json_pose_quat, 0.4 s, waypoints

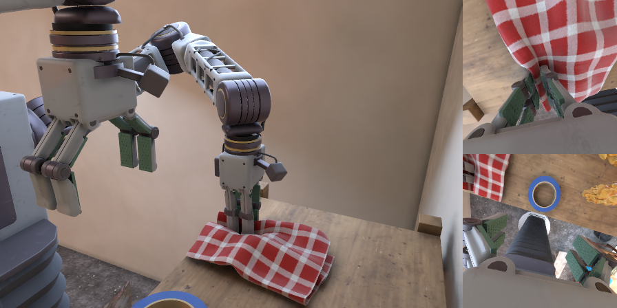R 429 26 202, 0 0 -100, 0 -100 0, 112. L 492 288 27, 1 1 -100, 3 -100 -1, 14. Camera 727 -254 388, -40 84 -35, 90 43 0
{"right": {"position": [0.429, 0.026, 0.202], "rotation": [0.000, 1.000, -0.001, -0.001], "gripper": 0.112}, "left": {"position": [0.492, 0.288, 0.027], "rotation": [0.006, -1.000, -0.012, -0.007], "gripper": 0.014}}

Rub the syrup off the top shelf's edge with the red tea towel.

{"right": {"position": [0.430, 0.027, 0.202]}, "left": {"position": [0.492, 0.289, 0.035], "rotation": [0.002, -1.000, -0.012, -0.004], "gripper": 0.007}}
